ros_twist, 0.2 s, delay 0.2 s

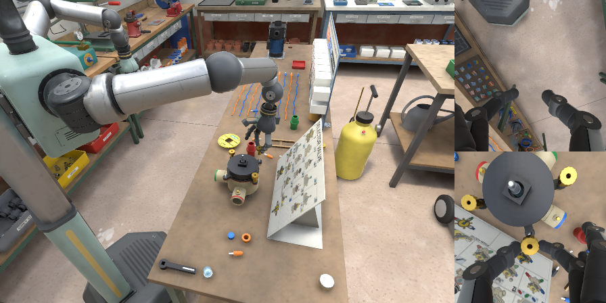R 580 -398 189, -17 5 -98, 41 91 -2, 21, tips 0 -21 144, 23 78 146, 0 18 146, -23 78 145. L 455 303 284, 0 1 -100, -1 100 1, 32, tips 0 26 145, 23 -103 129, 0 -24 147, -23 -100 131. Base. Camera -65 -874 857, 52 55 -65, 69 -72 -5

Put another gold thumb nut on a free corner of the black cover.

right_twist: {linear: {x: 0.001, y: -0.002, z: 0.000}, angular: {x: -0.01, y: -0.01, z: 0.01}}
right_gripper: {position: 0.006}
right_thumb: {thumb_x: 0.000, thumb_y: 0.000, thumb_z: 0.000}
right_index: {index_x: 0.000, index_y: 0.000, index_z: 0.000}
right_middle: {middle_x: 0.000, middle_y: 0.000, middle_z: 0.000}
right_ring: {ring_x: 0.000, ring_y: 0.000, ring_z: 0.000}
left_twist: {linear: {x: -0.002, y: -0.003, z: 0.002}, angular: {x: 0.00, y: 0.00, z: 0.00}}
left_gripper: {position: 0.032}
left_thumb: {thumb_x: 0.000, thumb_y: 0.000, thumb_z: 0.000}
left_index: {index_x: 0.000, index_y: 0.000, index_z: 0.000}
left_middle: {middle_x: 0.000, middle_y: 0.000, middle_z: 0.000}
left_ring: {ring_x: 0.000, ring_y: 0.000, ring_z: 0.000}
cmd_vel: {linear: {x: 0.000, y: 0.000}, angular: {z: 0.00}}
